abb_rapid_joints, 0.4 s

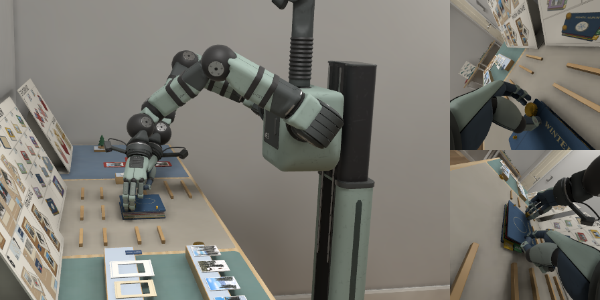R joints 118 20 42 108 1 7 -64, 498 29 15, 12 20 -97, 49 84 23, 0, tips 28 66 79, 25 93 102, 5 34 54, -8 31 49. L joints 125 -8 26 82 67 -30 60, 545 195 38, 1 0 -100, -17 -99 0, 33, tips 13 -16 105, 20 -62 106, 5 -62 105, -9 -34 55. Torso joints 607. Base. Camera 655 1667 469, -22 -96 -19, -97 22 3
T_ROB_R: MoveAbsJ [117.9,19.6,41.9,107.6,1.2,7.3,-64.4], vmax, fine, tool0;
T_ROB_R: g_MoveTo 0.0;
T_ROB_R: Set_thumb [27.8,66.0,79.4];
T_ROB_R: Set_index [24.7,92.6,101.7];
T_ROB_R: Set_middle [4.6,33.5,53.8];
T_ROB_R: Set_ring [-8.4,31.4,49.4];
T_ROB_L: MoveAbsJ [125.3,-8.0,26.2,82.0,66.7,-30.1,59.8], vmax, fine, tool0;
T_ROB_L: g_MoveTo 33.2;
T_ROB_L: Set_thumb [13.1,-16.3,104.7];
T_ROB_L: Set_index [20.2,-62.0,105.7];
T_ROB_L: Set_middle [5.5,-62.3,105.2];
T_ROB_L: Set_ring [-8.7,-34.1,55.3];
Set_torso [606.6];
Set_base [0.0,0.0,0.0];

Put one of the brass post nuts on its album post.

T_ROB_R: MoveAbsJ [117.7,18.9,41.6,107.1,2.2,6.9,-64.1], vmax, fine, tool0;
T_ROB_R: Set_thumb [27.2,66.7,79.6];
T_ROB_R: Set_index [23.3,83.4,104.6];
T_ROB_R: Set_middle [4.6,33.5,53.7];
T_ROB_R: Set_ring [-8.4,31.4,49.3];
T_ROB_L: MoveAbsJ [123.9,-9.3,25.6,78.7,68.5,-33.3,60.8], vmax, fine, tool0;
T_ROB_L: g_MoveTo 32.3;
T_ROB_L: Set_thumb [13.1,-17.3,104.7];
T_ROB_L: Set_index [20.2,-60.5,105.7];
T_ROB_L: Set_middle [5.5,-62.2,105.3];
T_ROB_L: Set_ring [-8.7,-34.0,55.4];
Set_base [0.1,0.1,0.0];
